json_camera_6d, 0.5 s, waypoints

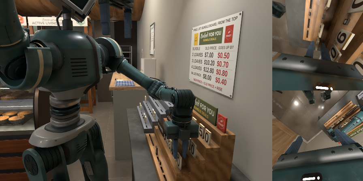R -52 -168 508, 0 98 22, 42 -20 89, 110. L 157 231 636, 0 98 21, 100 -2 9, 22. Base. Camera 1288, 0 -98 -22
{"right": {"position": [-0.052, -0.168, 0.508], "rotation": [-0.908, -0.087, 0.411, 0.420, -0.199, 0.886], "gripper": 0.110}, "left": {"position": [0.157, 0.231, 0.636], "rotation": [-0.090, -0.207, 0.974, 0.996, -0.022, 0.087], "gripper": 0.022}, "base": [0.000, 0.000, 0.000]}

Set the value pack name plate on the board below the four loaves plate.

{"right": {"position": [-0.052, -0.168, 0.508], "rotation": [-0.908, -0.087, 0.411, 0.420, -0.199, 0.886], "gripper": 0.110}, "left": {"position": [0.160, 0.165, 0.708], "rotation": [-0.090, -0.205, 0.975, 0.996, -0.022, 0.087], "gripper": 0.022}, "base": [0.000, 0.000, 0.000]}
